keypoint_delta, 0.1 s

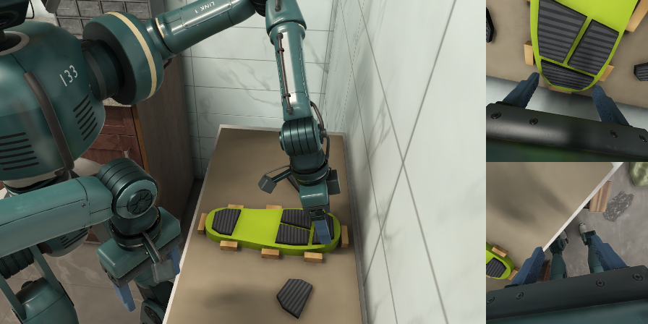R -147 561 372, 0 100 0, -68 1 -73, 77. L 159 617 558, 30 95 -4, 11 0 99, 87. Base. Camera 683, 0 64 77, 100 1 0

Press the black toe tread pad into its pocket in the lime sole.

R500500500 L500500500495500462504501538 B500500500
